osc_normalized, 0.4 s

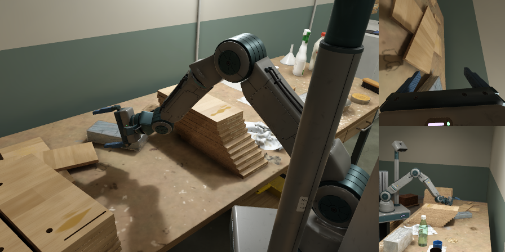R 388 653 111, 14 94 -31, 19 28 94, 110. Camera -484 320 655, 86 4 -50, 7 -100 4

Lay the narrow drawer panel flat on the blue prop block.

[-0.155, 0.017, -0.049, -0.114, -0.139, 0.375, -1.00]
